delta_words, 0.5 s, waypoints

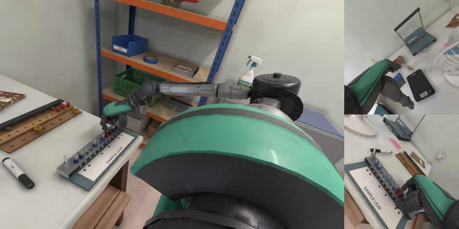R -132 412 449, -7 100 0, -100 -7 -2, 13, tips 15 26 125, 15 65 125, 7 43 74, -10 40 66, -22 39 60. L -471 94 -188, 0 100 0, 95 0 -32, 96, tips 15 12 123, 21 -106 124, 4 -106 125, -13 -107 122, -28 -104 102. Base. Head -72 30. Camera 1226, 12 55 83, 98 -21 0

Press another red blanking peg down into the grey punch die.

R left 14 up 16 away 6 tipright 2 open 2t500501499i500503500m500500500r500500500l500500500 L left 1 away 3 tipaway 0 B500500500 E500500
